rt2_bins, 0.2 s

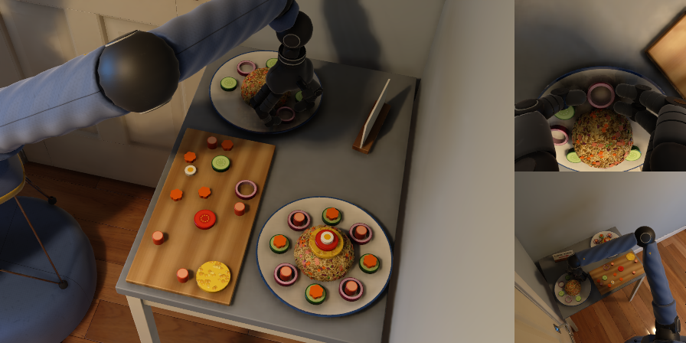R 730 -479 16, -1 1 -100, -98 18 1, 44, tips 0 -33 158, 15 33 160, -15 33 160. Base. Camera 54 -1270 1181, 36 48 -80, 81 -58 2

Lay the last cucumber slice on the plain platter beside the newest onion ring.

0 116 126 139 128 128 118 179 128 128 128 128 128 128 128 128 128 128 128 128
